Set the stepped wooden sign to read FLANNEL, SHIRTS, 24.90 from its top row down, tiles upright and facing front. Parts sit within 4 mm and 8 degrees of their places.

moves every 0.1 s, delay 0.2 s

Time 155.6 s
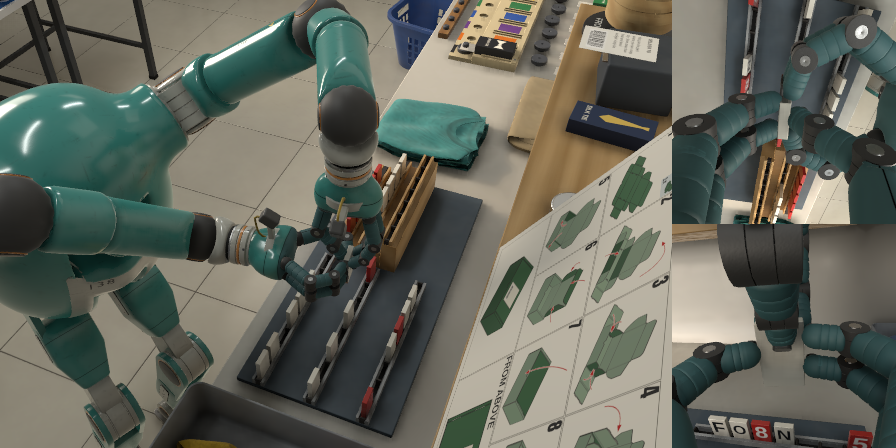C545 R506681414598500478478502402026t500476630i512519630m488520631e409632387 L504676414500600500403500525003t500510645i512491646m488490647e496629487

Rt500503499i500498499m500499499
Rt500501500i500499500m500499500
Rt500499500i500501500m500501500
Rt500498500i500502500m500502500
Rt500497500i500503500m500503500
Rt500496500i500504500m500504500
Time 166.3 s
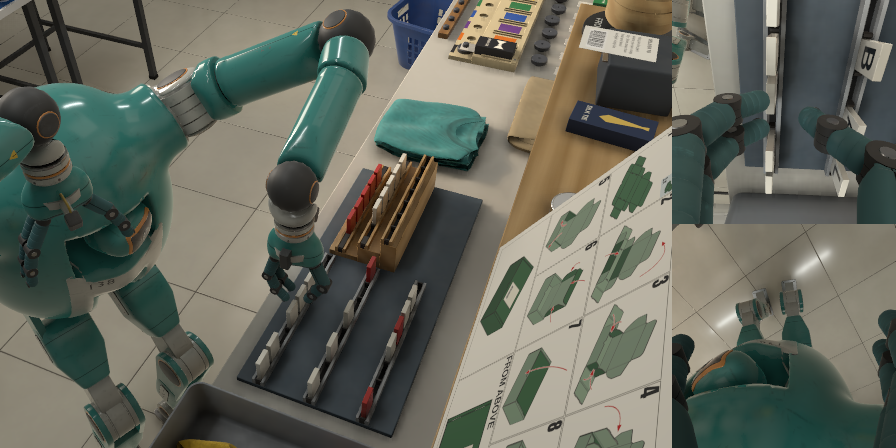C545 R408679419500600500421500439126t500425645i512574647m488574647e368634357 L483717427498600501592502462020t500519645i512482646m488482647e505640496

L488505482499500499500
L495502492
hold
hold
L501508500t500496500i500503500m500505500
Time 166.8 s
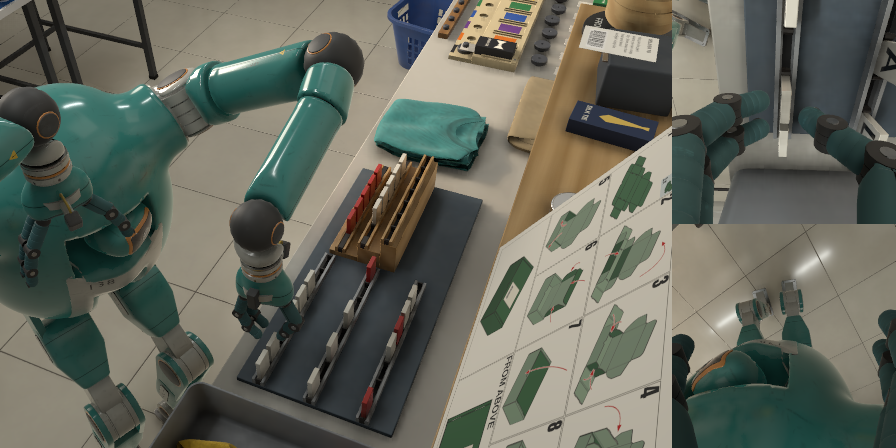C545 R408679419500600500421500439126t500425645i512574647m488574647e368634357 L474721414500600501592500462020t500519645i512482646m488482647e500639480

L501516499499500500500t500495500i500504500m500506500
L501517499t500495500i500504500m500506500
L500513500t500495500i500504500m500506499
L500508500t500495500i500504500m500506499
L500503500t500495500i500504500m500505500
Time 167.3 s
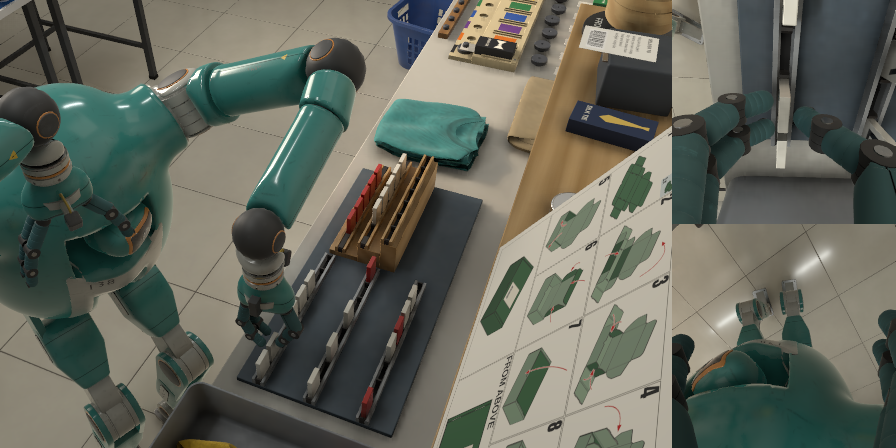C545 R408679419500600500421500439126t500425645i512574647m488574647e368634357 L474725413500600500592500462012t500515645i512485646m488487647e501642479

Lt500501500i500504500m500499500
Lt500501500i500505500
Lt500495498i500502499m500504498
L500499500t500487495i500505497m500509497
L500493500t500482492i500508496m500513495
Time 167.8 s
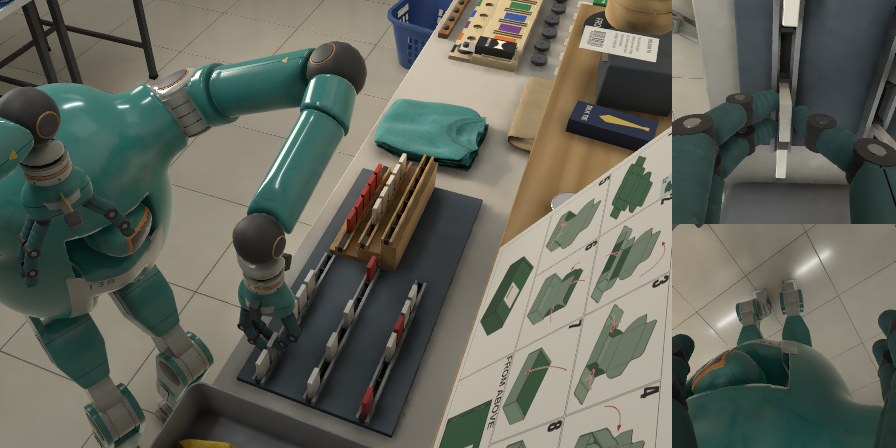C545 R408679419500600500421500439126t500425645i512574647m488574647e368634357 L474727413500600500592500462006t500513646i512490647m488489647e501643478

L500485500500500501500i500511495m500513495
L503474504m500514494
L508468511
L516469524e504488532
L524476536501500501500e507491544
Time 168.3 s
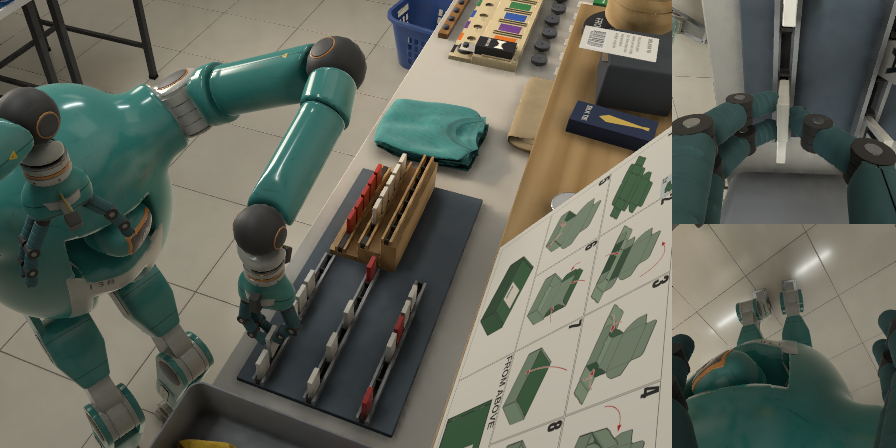C545 R408679418500600500421500439126t500425645i512574647m488574647e368634357 L474721414499600500592501462003t500510645i512489646m488490647e501640481

L529482542
L531485544
L531487545
L531487545501500501500
L531488545
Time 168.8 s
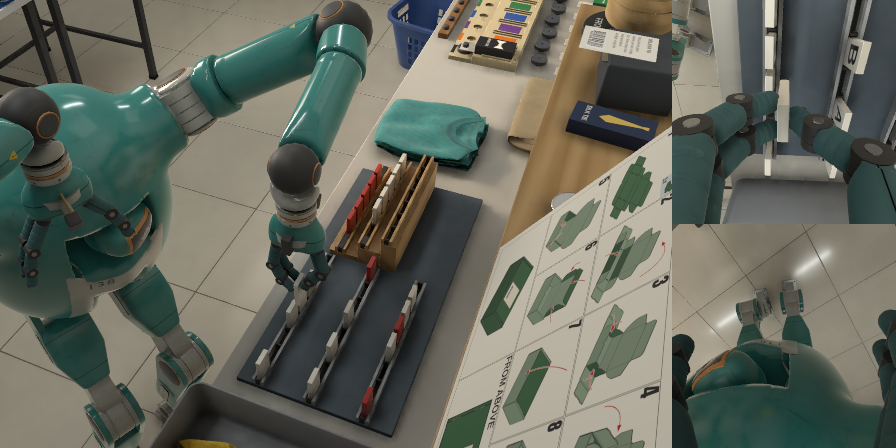C545 R408679419500600500421500439126t500425645i512574647m488574647e367634357 L487709432498600500592501462003t500510645i512489646m488490647e505638505

L531489545
L531492546501500500500e493512546
L531495545
L530498543
L528501539501500500500
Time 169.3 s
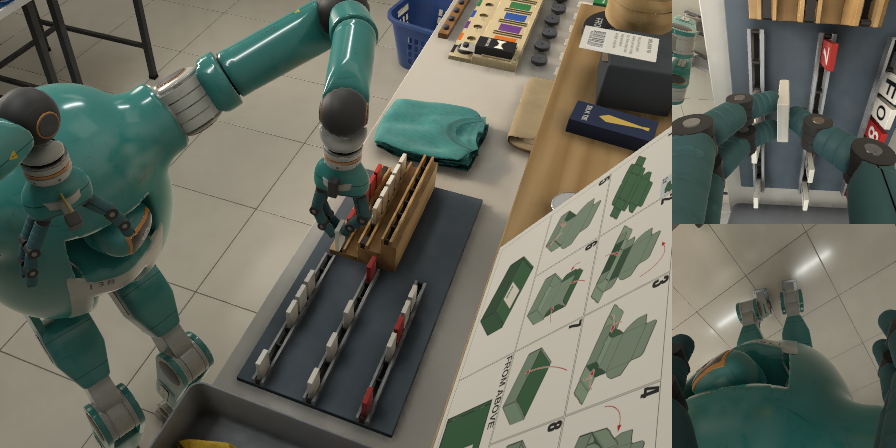C545 R408679419500600500421500439126t500425645i512574647m488574647e367634357 L504703457497600500592502462003t500510645i512489646m488490647e504644532

L521502529501500501500
L513501518
L506500508
hold
L500500500
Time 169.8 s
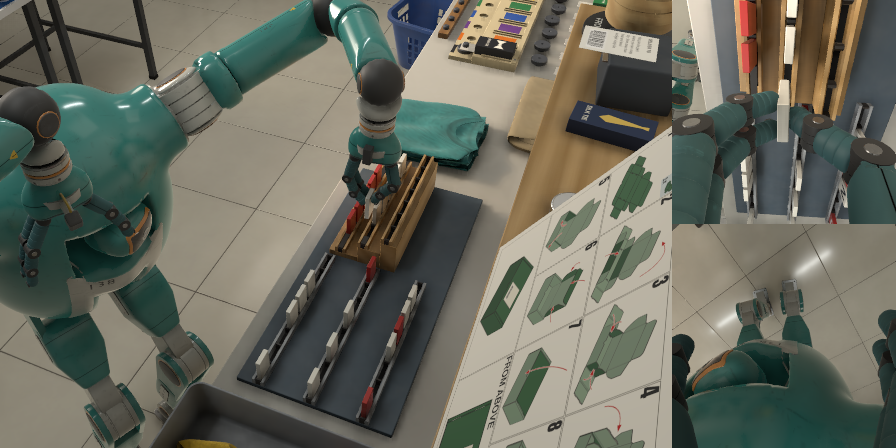C545 R408679419500600500421500439126t500425645i512574647m488574647e367634357 L516702475496600501592504462003t500510645i512489646m488490647e500652547

hold
L500501500
L500510499500502500500
L500520499
L500525499500502500500
L500525500
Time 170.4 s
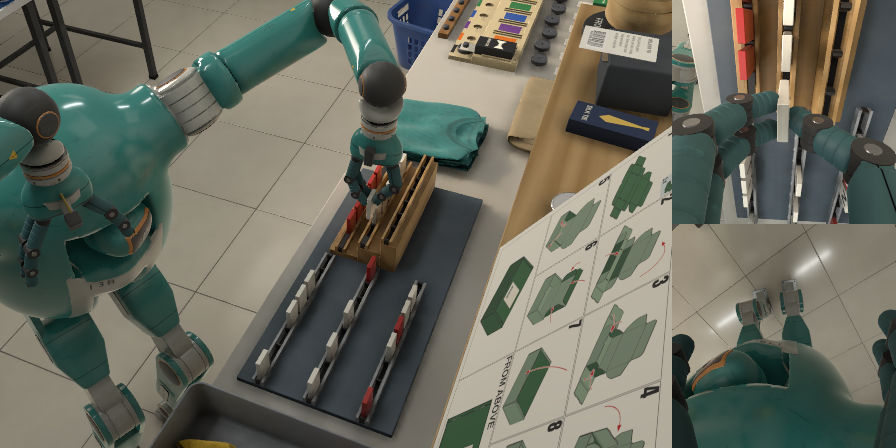C545 R408679419500600500421500439126t500425645i512574647m488574647e368634357 L517705475496600501592504460003t500510645i512489646m488490647e500652547

L500519500
L500513500
L500509500
L500508500
hold
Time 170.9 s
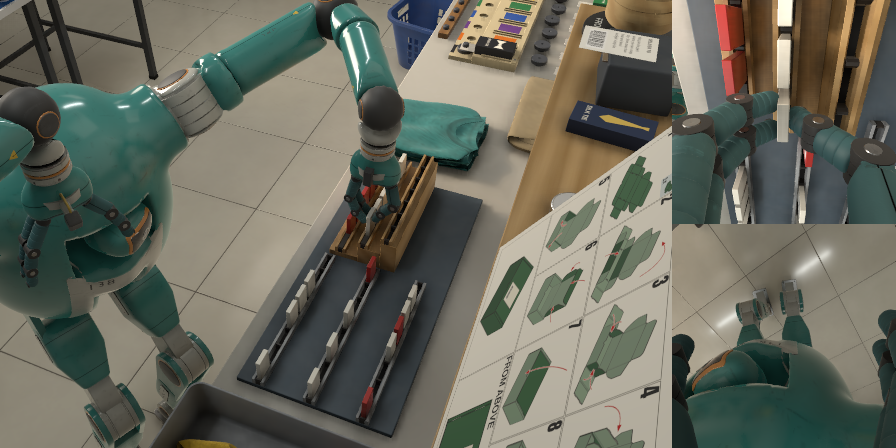C545 R408679419500600500421500439126t500425645i512574647m488574647e368634357 L517715475496600501591504459003t500510645i512489646m488490647e500654547

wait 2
Lt500493497i500506498m500507497
L500499500t500501500i500501500m500501500
Lt500501500i500498500m500499500
L500499500t500502500i500497500m500497500
L500499500t500503500i500496500m500496500
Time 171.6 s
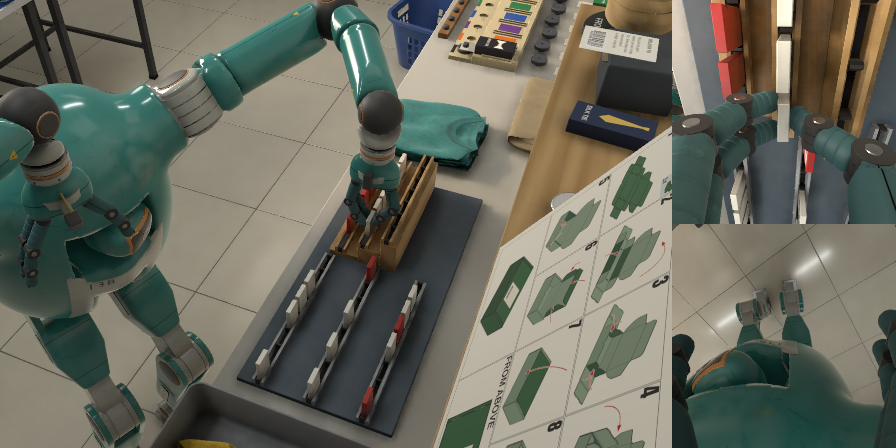C545 R408679419500600500421500439126t500425645i512574647m488574647e368634357 L517717475496600501591504459004t500511645i512489646m488490647e500654547

L500497500t500507500i500493500m500493500
L500491500i500495500
L501485498500499499500
L504482491t500502500
L508483481e506487481
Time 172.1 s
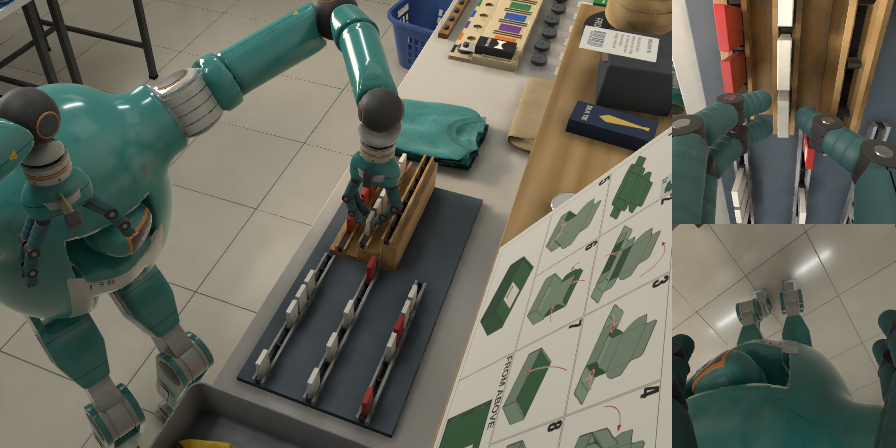C545 R408679419500600500421500439126t500425645i512574647m488574647e368634357 L517715475496600501591504459017t500517646i512483646m488483647e500654547

L514492468500499499500
L519503458
L521514454
L522518454500500499500
L520520456499500498500e509498453
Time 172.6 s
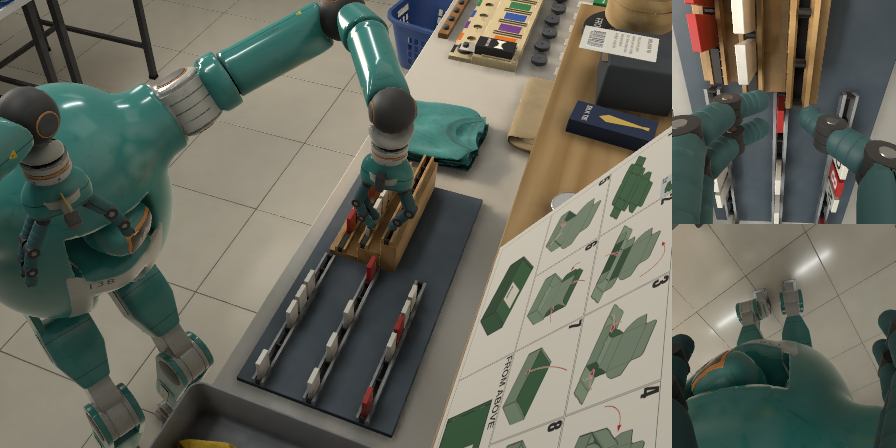C545 R408679419500600500421500439126t500425645i512574647m488574647e367633357 L522710463498600501592502461020t500519646i512482647m488482647e504648534

L518518460e506500457
L513513471499499498500
L509509482
L505504491
hold
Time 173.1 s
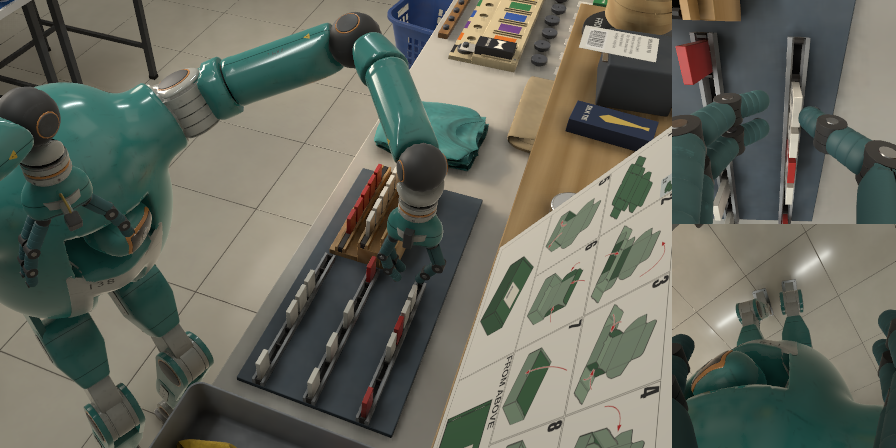C545 R408679418500600500421500439126t500425645i512574647m488574647e368633357 L532719441499600501592501461021t500519646i512482646m488482647e509648511

hold
hold
L499508501t500494500i500505500m500506500
L499516501
L500518501t500494500i500505500m500506500
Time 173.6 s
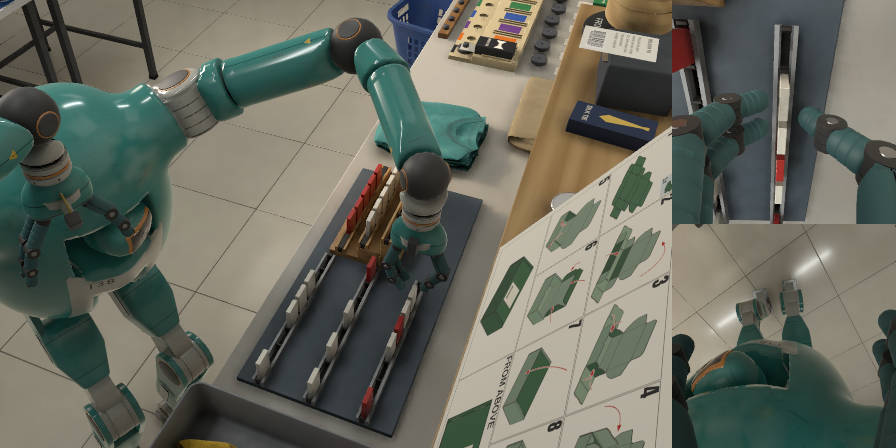C545 R408679419500600500421500439126t500425645i512574647m488574647e367633357 L533720438500600500592500462021t500519646i512482646m488482647e510648508

L500514501t500494500i500505500m500506500
L500508501t500494500i500505500m500506500
Lt500494500i500505500m500506500
L500500500t500498499i500501500m500502499
Lt500493496i500504498m500507497
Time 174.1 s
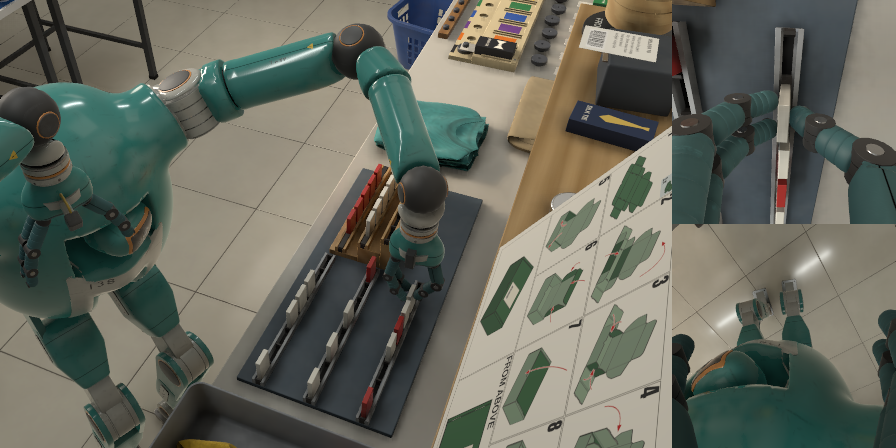C545 R408679419500600500421500439126t500425645i512574647m488574647e367633357 L533727439500600500592500462005t500511646i512488647m488489648e510651508

Lt500487493i500509496m500511495
L500499500t500483491i500512494m500514493
L500493500
L500484500i500512495
L500470500
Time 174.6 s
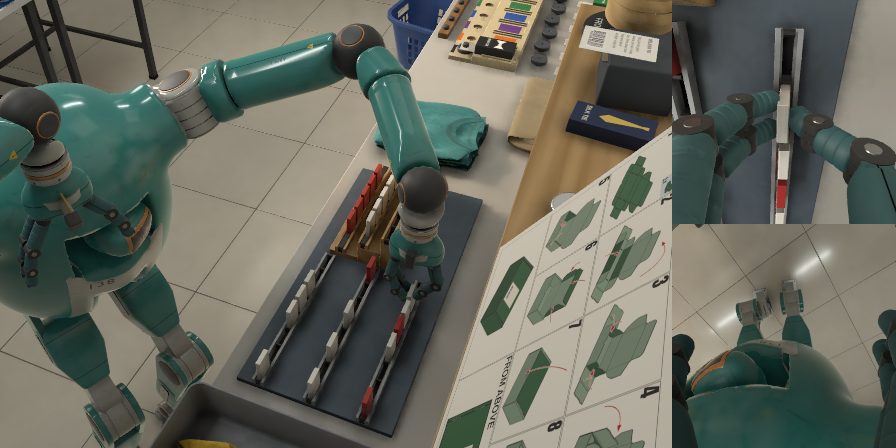C545 R408679419500600500421500439126t500425645i512574647m488574647e367633357 L533727439500600500592500462003t500510645i512490646m488490647e510651508

L500458502
L502455512
L504460524501500501500e493487520
L507469537
L508477547
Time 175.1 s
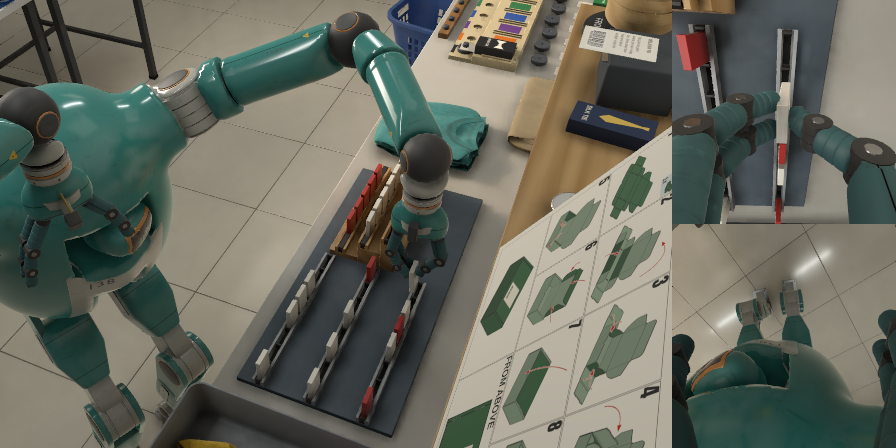C545 R408679418500600500421500439126t500425645i512574647m488574647e367633357 L533710441500600500592500462002t500510645i512490646m488490647e509646512

L509486553
L509493555501500501500
L509498555
L510501555
L510503555
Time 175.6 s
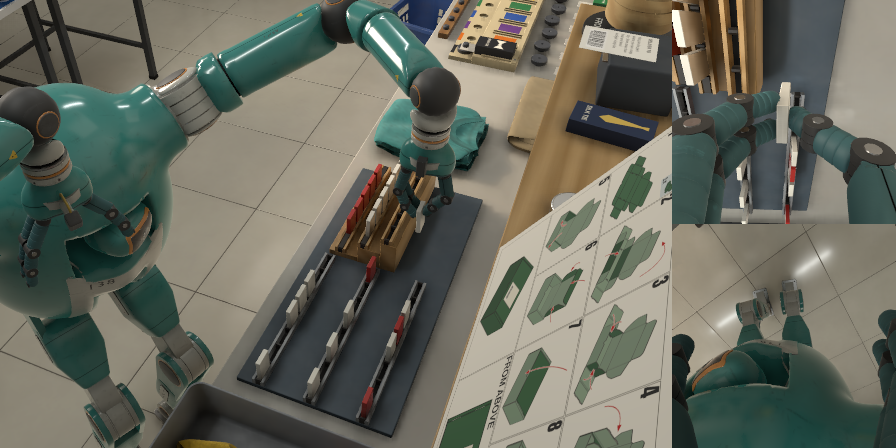C545 R408679419500600500421500439126t500425645i512574647m488574647e367634357 L538699466499600500592501462002t500510645i512490646m488490647e505647532

L509504556501500501500
L509504555
L510504554
L510504552
L508504548501500501500
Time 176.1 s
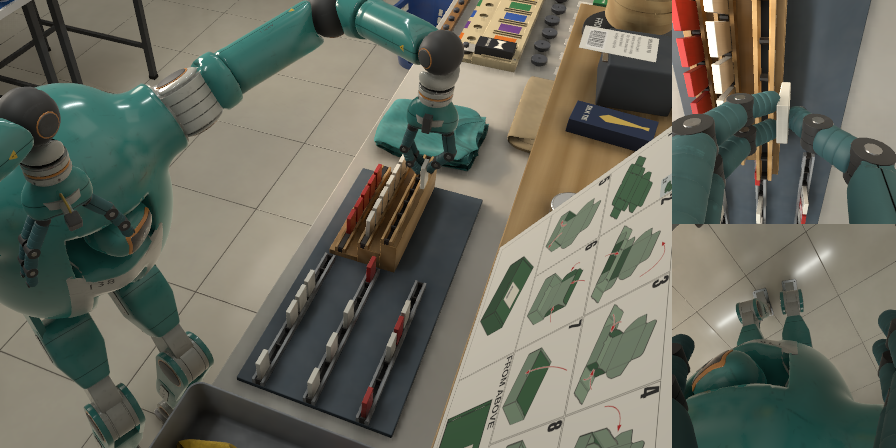C545 R408679419500600500421500439126t500425645i512574647m488574647e367634357 L542700496498600501592502462002t500510645i512490646m488490647e497655553

L506502536e491511514
L504501522
L502501509
hold
hold
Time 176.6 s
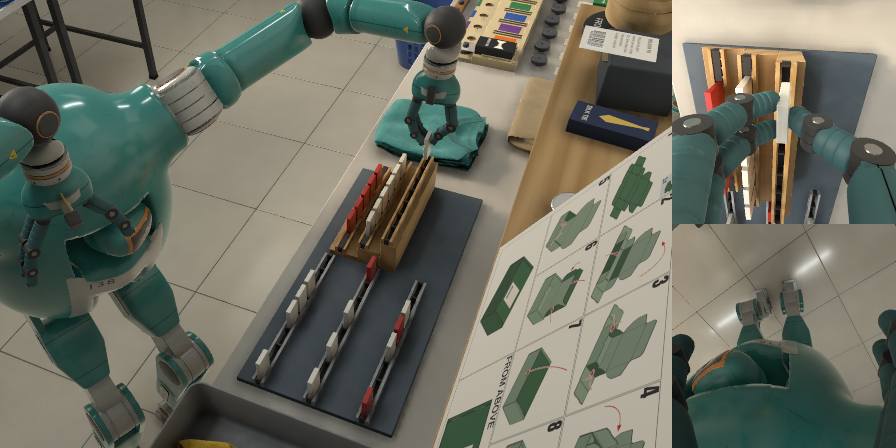C545 R408679419500600500421500439126t500425645i512574647m488574647e367634357 L546702517497600501592503462002t500510645i512490646m488490647e491661562

hold
L500507500500501500500
L500514500
L500516500500501500500
L500513500
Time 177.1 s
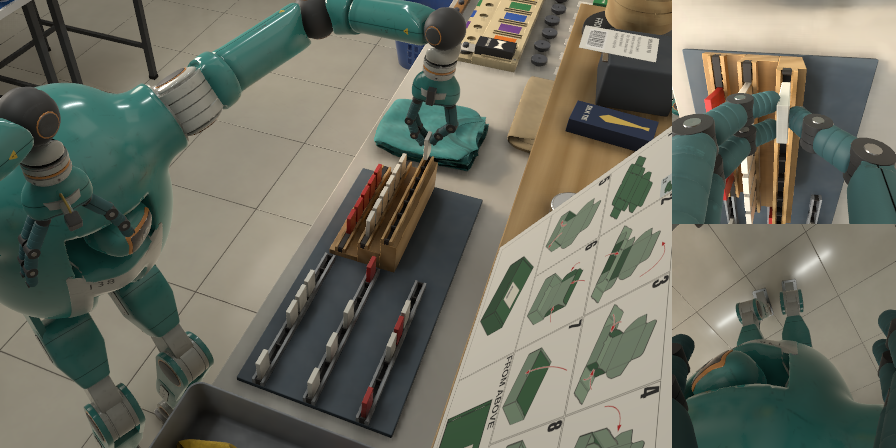C545 R408679419500600500421500439126t500425645i512574647m488574647e368634357 L546704518497600501592503461002t500510645i512490646m488490647e491662563

L500510500
L500507500
L500504500
hold
hold
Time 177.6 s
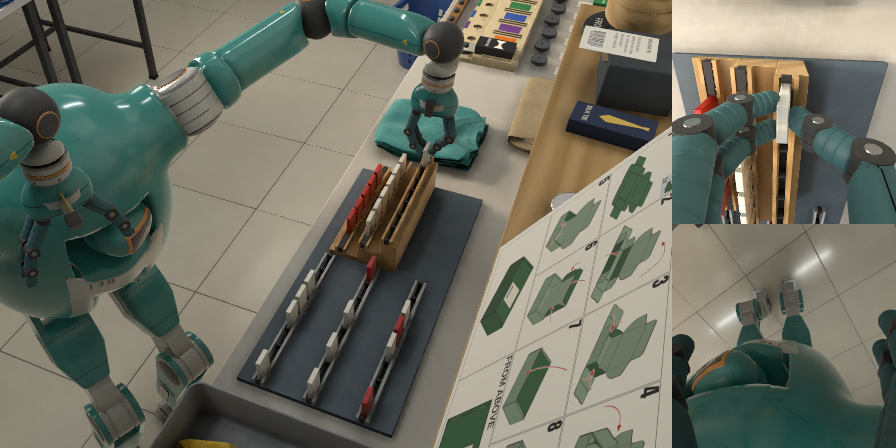C545 R408679419500600500421500439126t500425645i512574647m488574647e368634357 L546710518497600502592503460002t500510645i512490646m488490647e490662563

hold
Lt500492497i500506498m500507498
L500499500t500499500i500501500m500501500
Lt500502500i500499500m500499500
Lt500503499i500497499m500497499
L500499500t500503499i500496499m500496499
L500497500t500507500i500493500m500492500
L500491499i500495500m500494500
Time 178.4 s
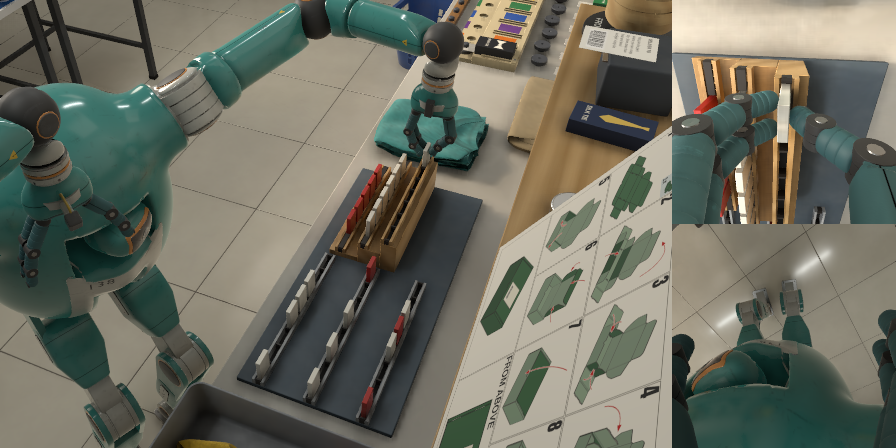C545 R408679419500600500421500439126t500425645i512574647m488574647e368634357 L546709518497600501592503460007t500512645i512488646m488488647e490662563

L499486497
L493483490i500499500
L486482482
L478488471499500500500
L472496462
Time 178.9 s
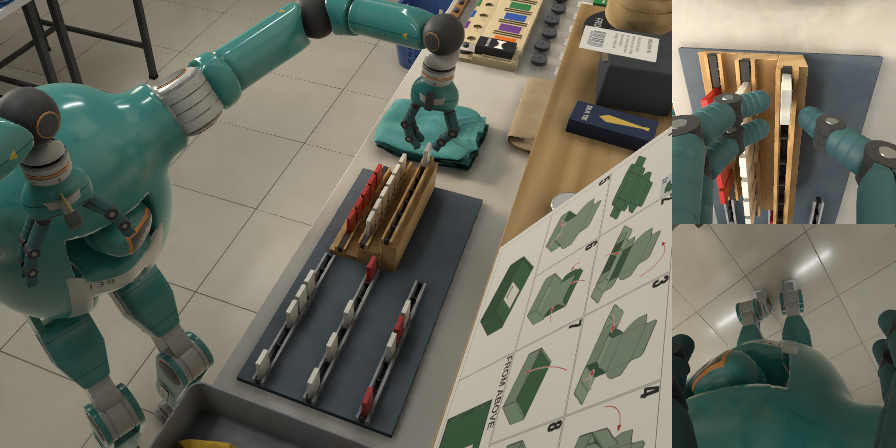C545 R408679419500600500421500439126t500425645i512574647m488574647e368634357 L545704516497600501592503460020t500519645i512482646m488482647e491661563

L469504458
L468508458500499500500
L468510458
L468511458499500500500
L468511458
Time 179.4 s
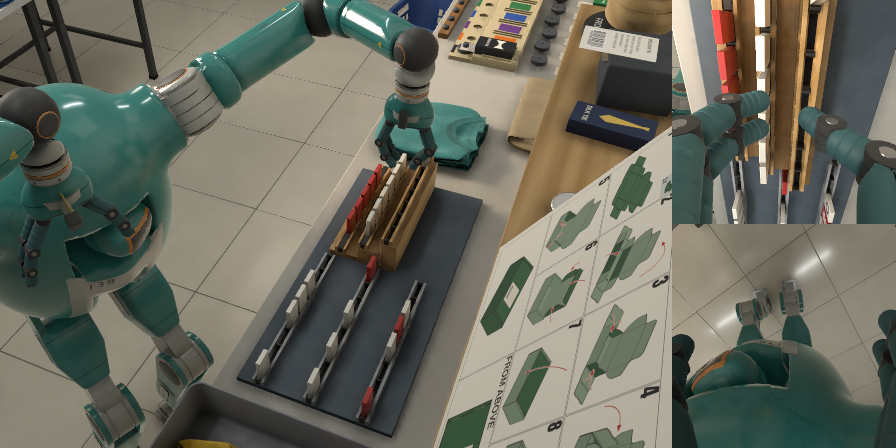C545 R408679419500600500421500439126t500425645i512574647m488574647e368634357 L531703497498600501592502461020t500519646i512482646m488482647e493658559

L468511459499500500500
L469510459e512485473
L469510458e512482468
L469510458e511481464
L468511459
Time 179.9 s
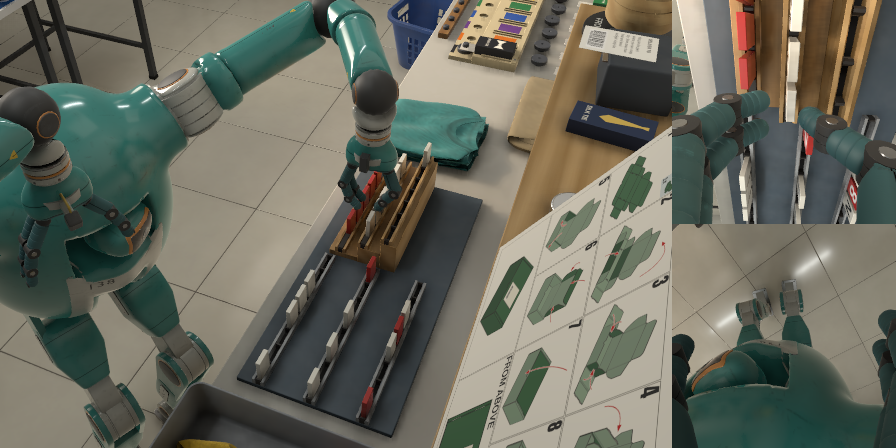C545 R408679419500600500421500439126t500425645i512574647m488574647e368633357 L514709475499600501592502461020t500519646i512482646m488482647e500653547

L468510458499500500500
L469511458
L469511459499500499500
L469510459e502488450
L471510461e498489450
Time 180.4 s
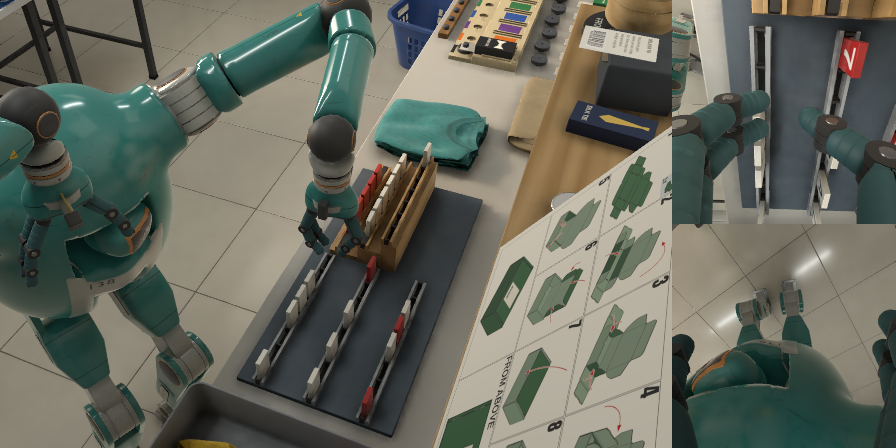C545 R408679419500600500421500439126t500425645i512574647m488574647e368634357 L497715452499600501592501461020t500519646i512482646m488482647e506644525

L474509464
L481507474499499500500
L488503484
L495501493
hold
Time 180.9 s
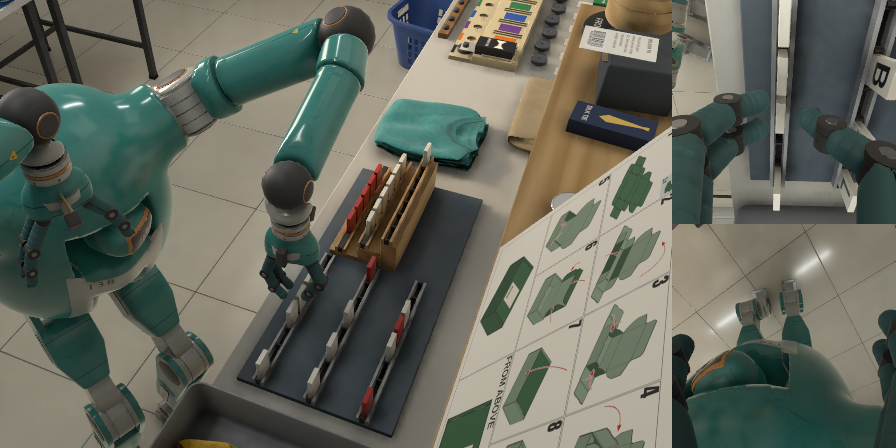C545 R408679418500600500421500439126t500425645i512574647m488574647e368634357 L483720433500600501592500462020t500519646i512482646m488482647e505639500

hold
L500509501t500496500i500503501m500504500
L500517501t500495500i500504501m500505500
L500518500t500495500i500505500m500505500
L500514500t500495500i500506500m500505500
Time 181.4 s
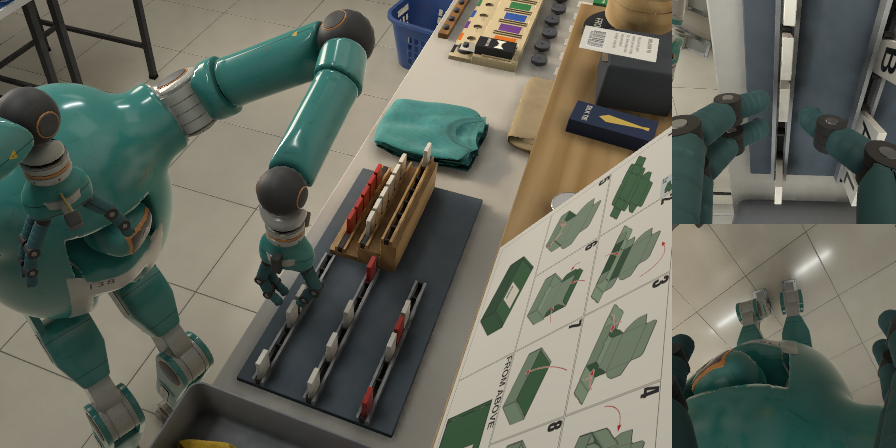C545 R408679419500600500421500439126t500425645i512574647m488574647e368634357 L481721431500600500593500462019t500518646i512482646m488482647e505640498

L500508500t500495500i500506500m500505500
Lt500495500i500505500m500505500
L500500500t500499500i500506500m500505500
Lt500496498i500504498m500503498
Lt500490495i500507496m500507496
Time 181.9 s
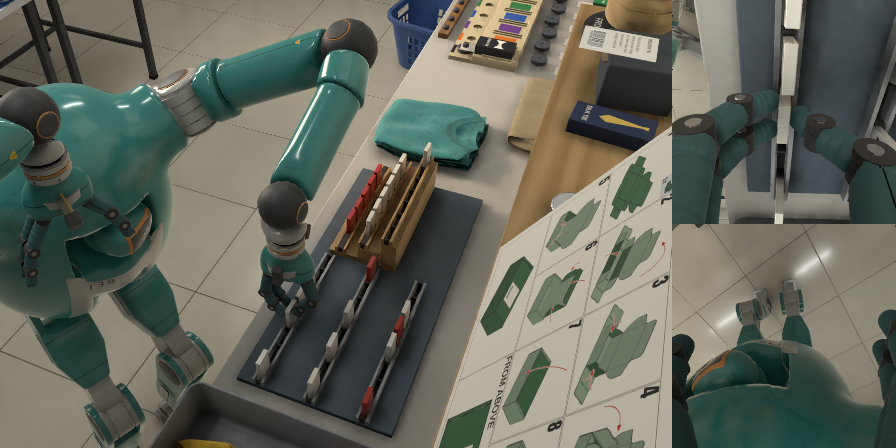C545 R408679419500600500421500439126t500425645i512574647m488574647e368634357 L481727431500600500592500462005t500512646i512489647m488489647e506642496

L500499500t500483492i500510495m500510495
L500493500t500483492i500511495m500511495
L500485500
L500472500i500512494
L501462501i500512495e493484511
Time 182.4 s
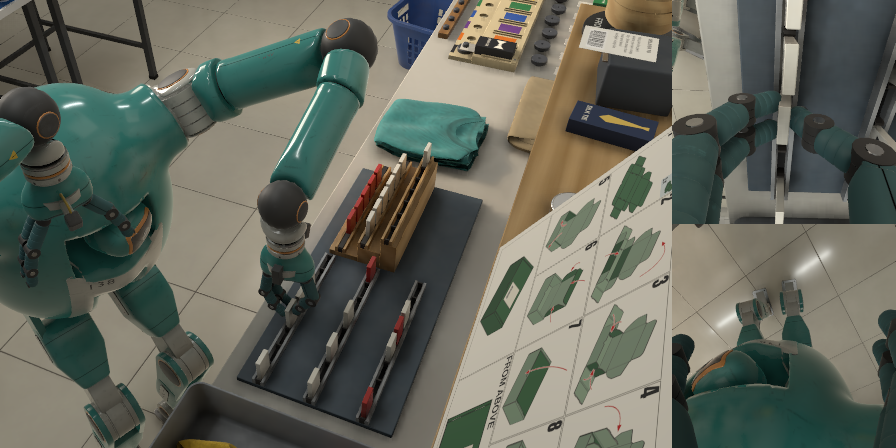C545 R408679419500600500421500439126t500425645i512574647m488574647e368634357 L481726431500600500592500462003t500510645i512491647m488490646e506642497

L507459509501500501500
L515461519
L523467528
L528472535
L530476539
